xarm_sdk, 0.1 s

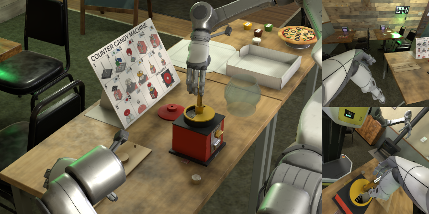R 541 -240 252, -3 4 -100, -31 95 5, 46, tips 14 20 134, 25 83 135, 6 82 135, -11 82 131. L 443 449 392, 8 -54 -84, -99 -14 0, 104, tips 9 10 133, 25 -112 135, 6 -113 135, -11 -113 131. Base. Camera -109 1046 1092, 45 -71 -54, -85 -53 0
right.set_servo_cartesian([541.3, -239.9, 252.3, 177.1, -1.0, -162.0])
right.set_gripper_position(377)
right.move_thumb(13.6, 20.1, 134.0)
right.move_index(25.1, 83.1, 135.4)
right.move_middle(6.3, 81.6, 135.4)
right.move_ring(-11.0, 81.8, 131.4)
left.set_servo_cartesian([443.1, 449.1, 392.2, -179.9, -33.0, -82.1])
left.set_gripper_position(850)
left.move_thumb(8.8, 9.9, 133.1)
left.move_index(24.9, -112.4, 134.9)
left.move_middle(6.5, -112.6, 135.3)
left.move_ring(-11.4, -113.3, 131.3)
base.move(0.0, 0.0, 0.0)

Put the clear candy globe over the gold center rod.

right.set_servo_cartesian([540.8, -240.2, 270.6, 177.1, -1.1, -161.5])
right.set_gripper_position(534)
right.move_thumb(11.6, 9.1, 134.0)
right.move_index(25.1, 94.1, 135.4)
right.move_middle(6.3, 92.6, 135.4)
right.move_ring(-11.0, 93.8, 131.4)
left.set_servo_cartesian([442.9, 449.2, 392.3, -179.9, -33.0, -82.1])
left.move_middle(6.5, -112.5, 135.3)
base.move(0.0, 0.1, 0.0)
